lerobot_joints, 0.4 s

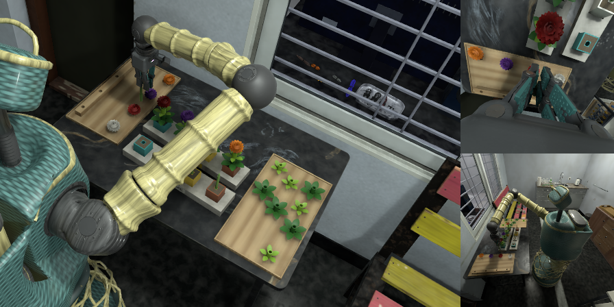R joints 120 21 66 106 115 71 -13, 660 57 204, 1 1 -100, -100 4 -1, 7. Torso joints 533. Base. Camera -382 -664 1428, 60 20 -77, 48 -86 15
{"j1.pos": 120.5, "j2.pos": 21.5, "j3.pos": 65.8, "j4.pos": 106.5, "j5.pos": 114.6, "j6.pos": 71.4, "j7.pos": -12.6, "grip.pos": 6, "t1.pos": 533.0, "forward.pos": 0.0, "left.pos": 0.0, "turn_left.pos": 0.0}

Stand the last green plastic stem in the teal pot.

{"j1.pos": 124.6, "j2.pos": 29.5, "j3.pos": 64.7, "j4.pos": 119.6, "j5.pos": 113.9, "j6.pos": 70.5, "j7.pos": -8.3, "grip.pos": 0, "t1.pos": 532.9, "forward.pos": 0.0, "left.pos": 0.0, "turn_left.pos": 0.0}
